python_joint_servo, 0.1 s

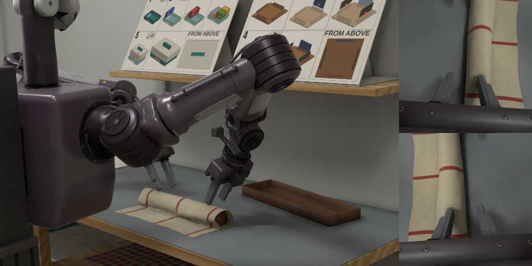R joints -39 126 28 120 -29 25 79, 454 -157 62, 12 52 -84, 98 -22 0, 38. L joints 113 35 -119 97 -43 36 60, 497 40 62, -12 -52 -85, -98 22 0, 38. Torso joints 611. Base. Camera -883 -1075 521, 80 58 -18, 58 -81 -4
right.servo_j([-0.676, 2.198, 0.489, 2.101, -0.506, 0.437, 1.373])
right.gripper.move(0.038)
left.servo_j([1.965, 0.612, -2.079, 1.690, -0.757, 0.627, 1.048])
left.gripper.move(0.038)
torso.move(0.611)
base.move(0.000, 0.000, 0.000)

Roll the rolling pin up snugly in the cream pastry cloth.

right.servo_j([-0.644, 2.166, 0.470, 2.172, -0.524, 0.395, 1.381])
left.servo_j([1.969, 0.663, -2.074, 1.773, -0.763, 0.585, 1.060])
